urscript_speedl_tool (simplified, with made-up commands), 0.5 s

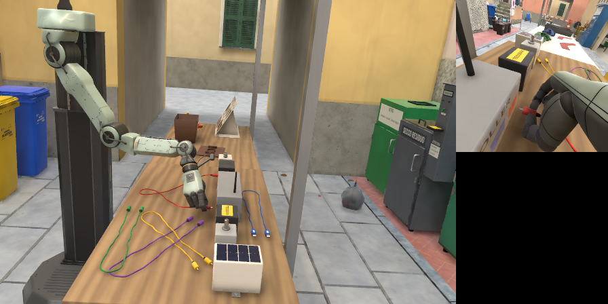R -46 662 1348, 37 93 -4, -6 -2 -100, 1, tips 23 41 129, 25 68 131, 8 54 75, -14 53 66. Base. Camera 697, 2 29 96, 100 -7 0

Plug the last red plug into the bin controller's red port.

speedl(in_tool([0.028, -0.002, 0.011, 0.00, -0.03, 0.00]), a=5)
rq_move(255)
set_thumb([0.002, 0.003, -0.002])
set_index([0.001, -0.003, -0.003])
set_middle([0.000, 0.000, 0.002])
set_ring([0.000, -0.002, 0.002])
set_base([0.000, 0.000, 0.000])
